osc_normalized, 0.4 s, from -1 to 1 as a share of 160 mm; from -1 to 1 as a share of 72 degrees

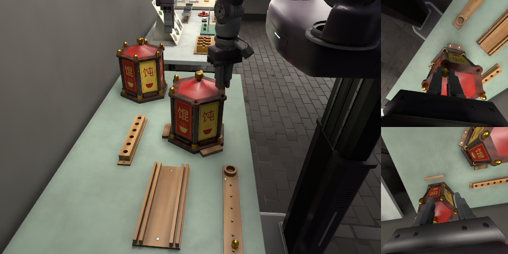R 463 -345 325, 1 0 -100, 3 100 0, 49. L 262 -56 241, 0 -1 -100, 88 47 0, 17. Base. Camera 324 734 646, 4 -80 -59, -100 -6 1

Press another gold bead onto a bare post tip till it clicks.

[0.000, 0.000, 0.000, 0.000, 0.000, 0.000, -0.04, -0.016, 0.048, -0.069, 0.000, 0.000, 0.000, 1.00, 0.000, 0.000, 0.000]
